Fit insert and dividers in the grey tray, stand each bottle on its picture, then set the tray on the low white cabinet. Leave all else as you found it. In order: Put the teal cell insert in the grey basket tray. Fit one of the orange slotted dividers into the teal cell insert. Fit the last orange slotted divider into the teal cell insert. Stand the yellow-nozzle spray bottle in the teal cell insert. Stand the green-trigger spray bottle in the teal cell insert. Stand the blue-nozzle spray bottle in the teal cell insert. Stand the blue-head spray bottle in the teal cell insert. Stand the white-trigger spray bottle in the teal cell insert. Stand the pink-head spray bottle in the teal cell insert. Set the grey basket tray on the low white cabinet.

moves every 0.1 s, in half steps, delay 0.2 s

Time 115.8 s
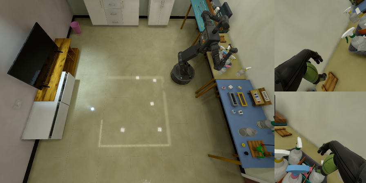C568 R897859573523592531593470521042t515518624i524575626m506575626r490540566l479539559e824868505 L893853683540592504419534548041t515482624i524425625m506425625r490460566l479461560e795816740

R546498448504536499500
R546498448506536498500
R546498446506536498500
R546498446503536497500
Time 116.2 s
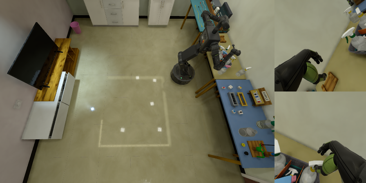C568 R908860562531591527595470493042t515518624i524575626m506575626r490540566l479539559e825869507 L893853683540592504419534547041t515482624i524425625m506425625r490460566l479461560e795816740

R546498448503536497500
R546498448506536498500
R546498448506536498500
R546500448504536499500
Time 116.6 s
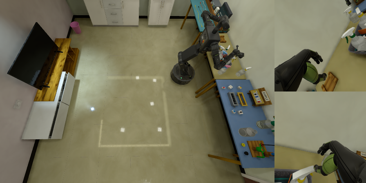C568 R919860550538590521589470467042t515518624i524575626m506575626r490540566l479539559e829869511 L893853683540592504419534547041t515482624i524425625m506425625r490460566l479461560e795816740

R548500448504536499500
R548500448504536499500
R546502448506536498500
R546506448506536498500
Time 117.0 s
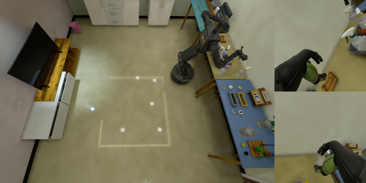C568 R931860538543589513577471443042t515518624i524575626m506575626r490540566l479539559e835868516 L893853683540592504419534547041t515482624i524425625m506425625r490460566l479461560e795816740

R546506448503536497500
R546506448503536497500
R549508450506536498500
R549510450506534498500
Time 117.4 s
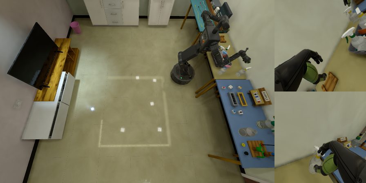C568 R942862527547588504558473423042t515518624i524575626m506575626r490540566l479539559e842865522 L893853683540592504419534547041t515482624i524425625m506425625r490460566l479461560e795816740

R548510448504534499500
R545510451504534499500
R542510456503532497500
R532506464503524497500
